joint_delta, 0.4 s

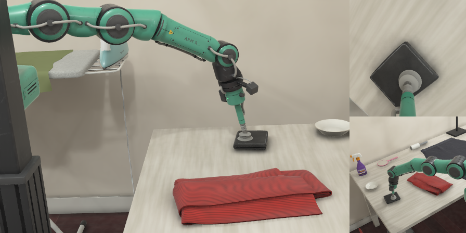R joints 65 89 -1 30 0 48 -107, 340 -612 772, 10 -22 -97, -66 72 -23, 0. Torso joints 738. Camera -1166 -542 1377, 94 8 -33, 7 -100 -6

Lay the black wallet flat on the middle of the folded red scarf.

R537295590684497422506500
